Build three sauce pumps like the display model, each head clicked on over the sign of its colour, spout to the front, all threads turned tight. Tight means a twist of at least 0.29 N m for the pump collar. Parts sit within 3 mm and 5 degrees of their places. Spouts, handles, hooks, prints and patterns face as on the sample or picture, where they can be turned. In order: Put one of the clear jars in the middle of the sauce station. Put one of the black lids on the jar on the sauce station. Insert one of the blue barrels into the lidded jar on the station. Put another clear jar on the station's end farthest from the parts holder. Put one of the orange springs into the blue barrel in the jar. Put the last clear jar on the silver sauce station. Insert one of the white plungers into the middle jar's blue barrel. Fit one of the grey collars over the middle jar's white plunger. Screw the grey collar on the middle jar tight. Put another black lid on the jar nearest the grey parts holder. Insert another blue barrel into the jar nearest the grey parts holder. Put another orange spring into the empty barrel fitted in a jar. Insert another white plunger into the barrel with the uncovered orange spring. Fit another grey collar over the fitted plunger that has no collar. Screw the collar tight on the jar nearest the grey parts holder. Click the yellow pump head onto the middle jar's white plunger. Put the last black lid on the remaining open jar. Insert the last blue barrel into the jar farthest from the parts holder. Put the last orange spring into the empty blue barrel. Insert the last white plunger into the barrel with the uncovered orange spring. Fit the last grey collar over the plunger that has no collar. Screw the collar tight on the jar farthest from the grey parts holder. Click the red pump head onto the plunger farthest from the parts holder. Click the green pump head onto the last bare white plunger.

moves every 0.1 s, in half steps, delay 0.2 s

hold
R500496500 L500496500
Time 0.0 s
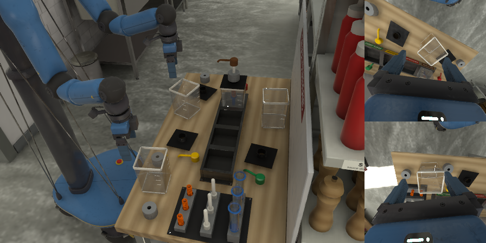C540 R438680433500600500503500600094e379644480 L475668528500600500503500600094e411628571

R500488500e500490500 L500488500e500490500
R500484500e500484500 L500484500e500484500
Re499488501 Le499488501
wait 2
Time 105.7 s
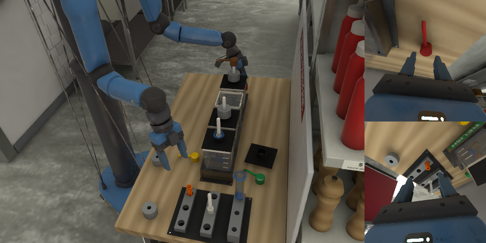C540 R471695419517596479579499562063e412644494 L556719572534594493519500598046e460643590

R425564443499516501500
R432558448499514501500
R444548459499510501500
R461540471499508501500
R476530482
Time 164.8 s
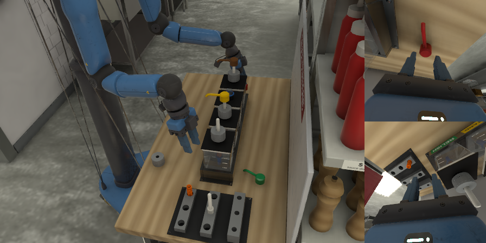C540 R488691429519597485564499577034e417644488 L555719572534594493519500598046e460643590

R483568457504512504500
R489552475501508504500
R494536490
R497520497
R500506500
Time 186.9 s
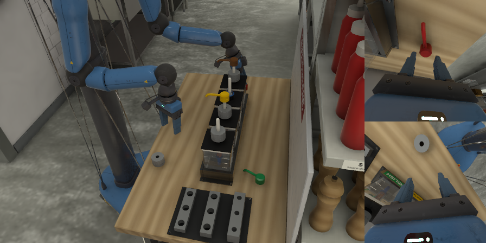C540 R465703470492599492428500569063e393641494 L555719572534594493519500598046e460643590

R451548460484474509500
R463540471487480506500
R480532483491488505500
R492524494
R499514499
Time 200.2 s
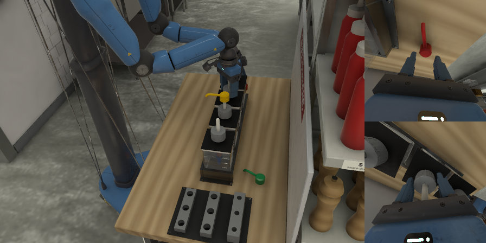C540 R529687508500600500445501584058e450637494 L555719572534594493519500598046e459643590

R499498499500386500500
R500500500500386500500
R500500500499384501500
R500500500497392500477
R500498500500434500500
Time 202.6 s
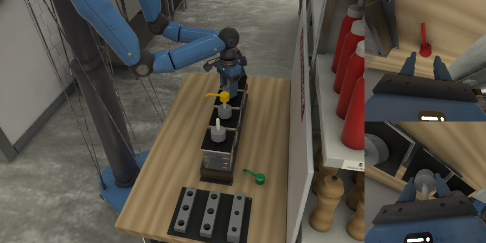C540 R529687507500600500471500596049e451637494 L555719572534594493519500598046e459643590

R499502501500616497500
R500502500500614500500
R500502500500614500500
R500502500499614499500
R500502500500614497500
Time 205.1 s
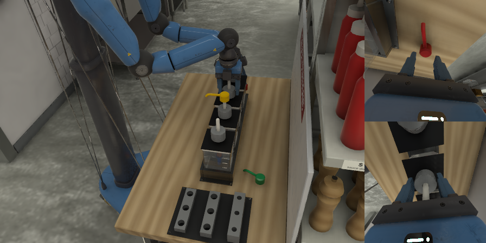C540 R529688508500600500600500495058e450637494 L555719572534594493519500598046e459643590

R500500500500384500500
R500498500499384501500
R499498499499386501500
R500500500500386500500
R500500500500384500500
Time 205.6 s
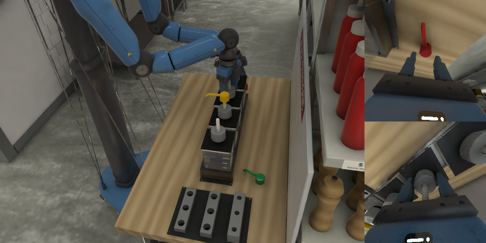C540 R529688508500600500559500581058e450637494 L555719572534594493519500598046e459643590

R500500500500386500500
R500500500500386500500
R500500500500386500500
R500498500497386500500
R500498500497386500500
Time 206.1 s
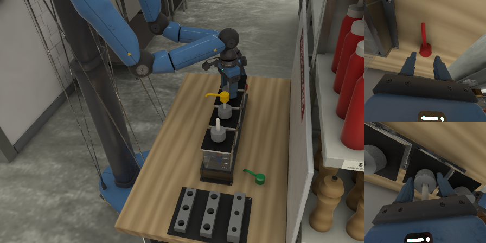C540 R529688507500600500445500584058e450637494 L555719572534594493519500598046e459643590

R499500501500384500500
R497500500500384500500
R499500499500386500500
R500500500500394500477
R500498500500434500500
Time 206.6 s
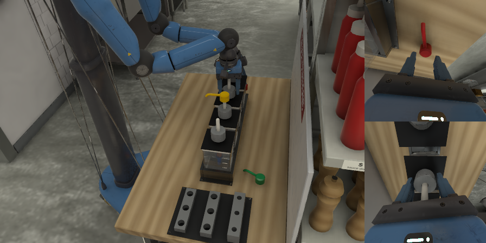C540 R529688508500600500400500500058e450637494 L555719572534594493519500598046e459643590

hold
hold
R500500500500500500500
hold
hold
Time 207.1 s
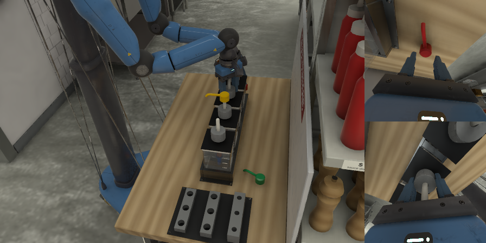C540 R529687507500600500413500452049e450637494 L555719572534594493519500598046e459643590

hold
R500500500500548500500
R500500500500596500500
R500500500500610500500
R500500500500612500500
R500500500500614500500
R500500500500614500500
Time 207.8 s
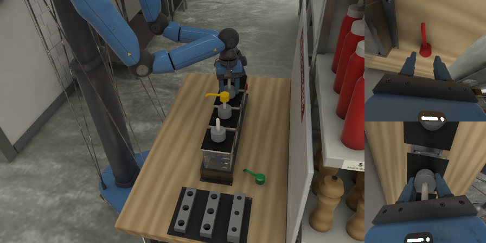C540 R529688507500600500401500517049e450637494 L555719572534594493519500598046e459643590

R499500501500614500500
R499500501501612499500
R500500500501612499500
R500500500500614500500
R500500500501614499500
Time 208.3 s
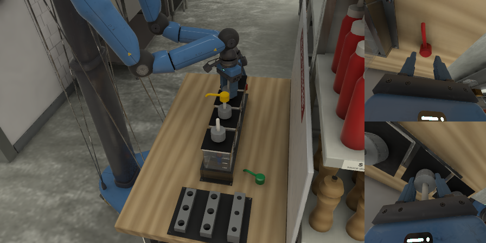C540 R529688507500600500469500595049e450637494 L555719572534594493519500598046e459643590

R499500501501612499500
R499502501500612500500
R500502500501610499500
R500500500501588499500
R500500500501564499500
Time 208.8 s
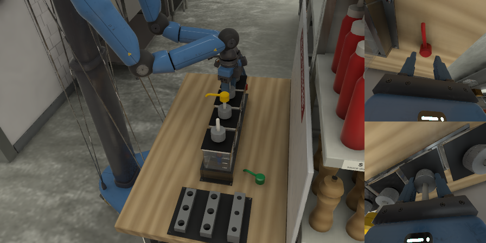C540 R529688507500600500561501579049e451637494 L555719572534594493519500598046e459643590

R500500500501554499500
R500500500499552499500
R500500500499552499500
R500500500501552499500
R500500500501552499500
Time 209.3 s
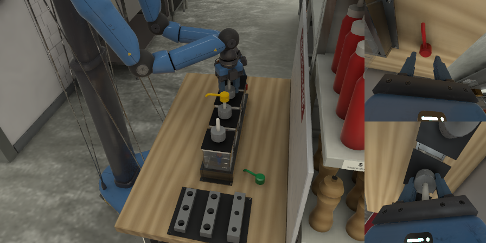C540 R529688507500600500598500520049e450637494 L555719572534594493519500598046e459643590

R500502503500552500500
R500502503500552500500
R498502504501550499500
R500500500500494500500
hold
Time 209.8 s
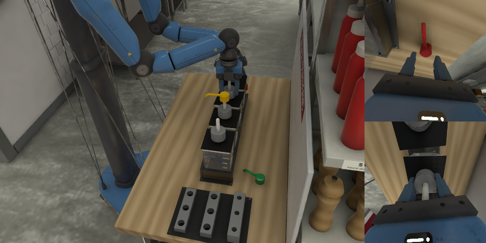C540 R529688507500600499598500478049e451637494 L555719572534594493519500598046e460643590

hold
R500498500
hold
R500498500500502500500
R500500500500516500500
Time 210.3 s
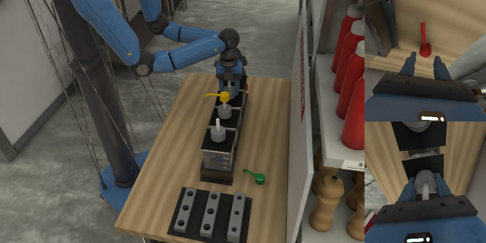C540 R529688507500600500598500480049e451637494 L555719572534594493519500598046e459643590

R500504500500530500500
R500504500499524499500
hold
R500504500
hold
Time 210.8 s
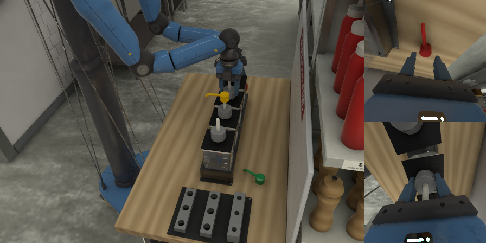C540 R529688507500600500595500468049e451637494 L555719572534594493519500598046e459643590

hold
R500502500500496500500 L501508499
R500500500500488500512 L501520499
R500500500499488499500 L501530499
L500536500
L497530500
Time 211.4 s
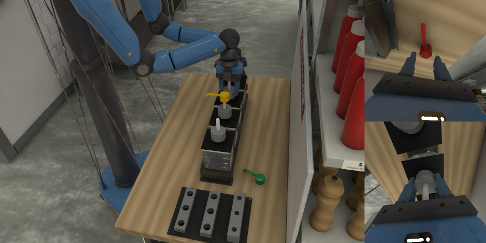C540 R529688507500600500596500471049e451637494 L556721572534594493519500598046e460643589

L500518500
hold
R500500500
L499500501500500500473
hold
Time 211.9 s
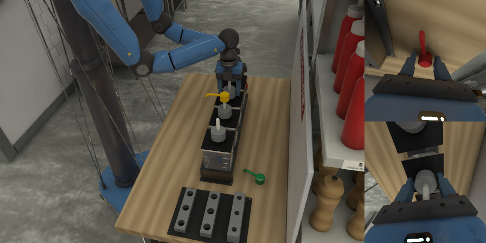C540 R529688507500600499596499473061e451637494 L556728572534594493519500598046e463642589

L499500499
hold
L500500500
hold
hold
hold
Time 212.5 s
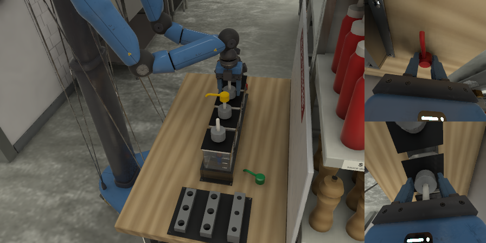C540 R529688507500600499596499473061e451637494 L556728572534594493519500598032e463642589

hold
hold
L500502500
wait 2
R500488500 L499492499
R500472500 L499478499
R500454500 L502464493500502500500
R496444496501502501485 L502452487500504500500
R491444478504510499500 L501430480500506500500
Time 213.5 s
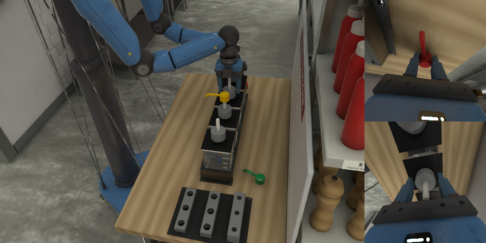C540 R529682507501600499596499473061e451637494 L556724571534594493520500598032e461643589

R488450457510522496500 L503410473500508500500
R494464436517536492500 L503398465500510500500
R509478423520548490500 L502392460500512500500
R533496423519556488500 L501390459500510500500
R552512426515560490500 L500390457500510500500
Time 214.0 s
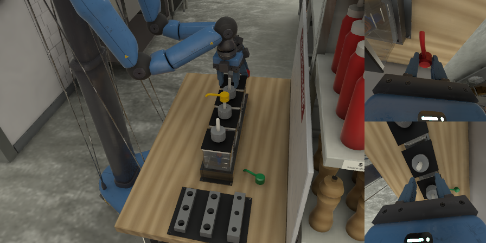C540 R528671494507599510586499449046e449638488 L556699564533594490528500596032e459643589

R559530428510558491500 L495392456500510503500
R558542430506556489500 L491396451500510503500
R548554425505554490500 L483400442500510500500
R537560419502550493500 L474408435500510500500
R525564414499546496500 L460422423500508500500
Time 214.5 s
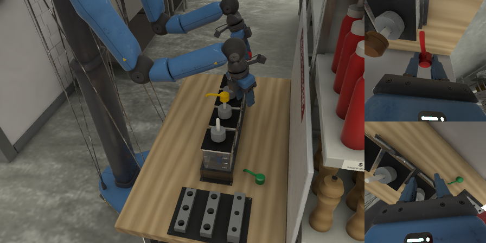C540 R543680474523597512546500411046e452636481 L554670550532594488537500593032e465642585

R515568412500544497500 L450440414500508500500
R507568408499544499500 L443464406499510501500
R502566407497542500500 L442486402499510501500
R498560408499538501500 L446496406500510500500
R496552412499536501500 L450500414500510500500
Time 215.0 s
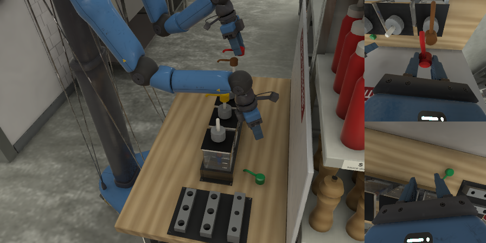C540 R547698449528596502505500400046e456634474 L540656526531594485545500590032e466640577

R497542425499530501500 L457500428499508501500
R495530440499524501500 L469498444499508501500
R497518460499516501500 L481496464
R498508477499510501500 L487496479
R499502490 L493498493499502499500
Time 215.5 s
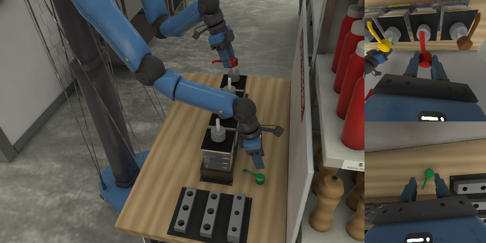C540 R546708431526596495480500402046e461629467 L530656509529594483551500586032e465639571

hold
hold
hold
hold
R500510500e499512501 L500510500e501510499
R500526500e499528501 L500526500e501526499
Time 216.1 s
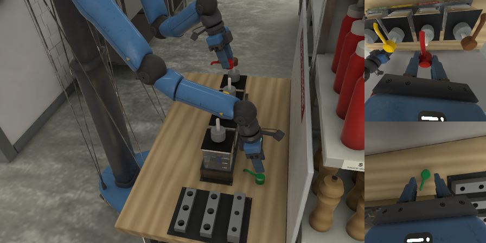C540 R546709429525597494477500403046e463628466 L529655507530594482552500586032e465639570

R500538500e499540501 L500538500e501538499
R500540500e499542501 L500540500e501542499
R500534500e499536501 L500532500e501534499
R500518500e499520501 L500516500e501520499
L499504501
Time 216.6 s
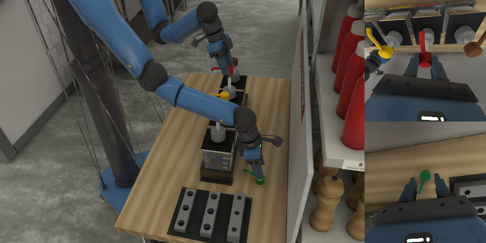C540 R546717429525597494477500403046e463635466 L529663507530594482552500586032e465647570

hold
hold
hold
L500510500501498501500
L501518499
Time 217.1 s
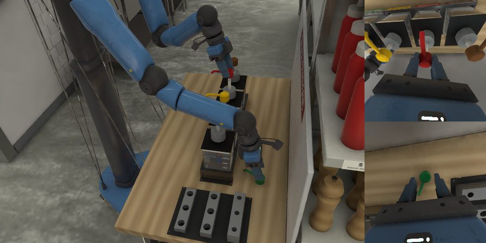C540 R546719429525597494477500403046e463638466 L529665507530594482552500586032e465649570

L500524500
L499526501
L499530501
L499538501
L499544501
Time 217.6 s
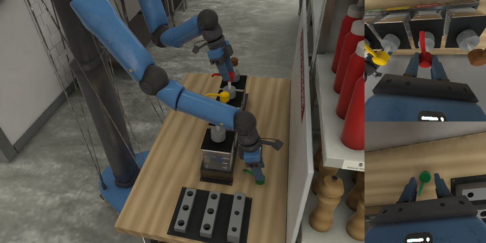C540 R546719429525597494477500403046e463638466 L529669507531593482551500586032e464650571

L500550503
L503544503
L500542503504500507500
hold
hold
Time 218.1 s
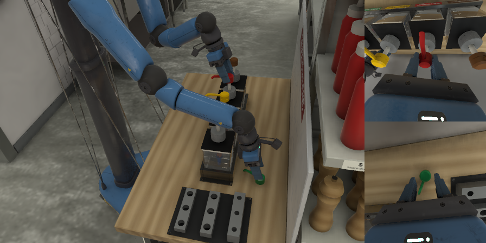C540 R545718429526596494477500403046e463638466 L529671507532593481551500586033e463650572

R510512496 L500534506
R513522496 L500524506
R511534498 L500518503
R507544499 L501512501
R503536500 L499510501
R500520500
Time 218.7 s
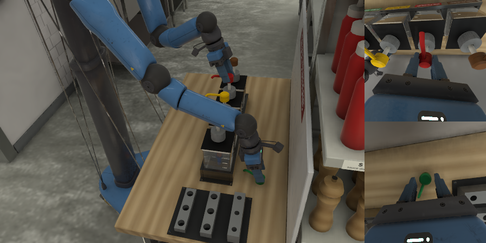C540 R547724428525597494477500403046e468634463 L529671507531593481551500586033e464650572

R499508499 L497510503
R500502500
hold
R500502500500498500473
hold
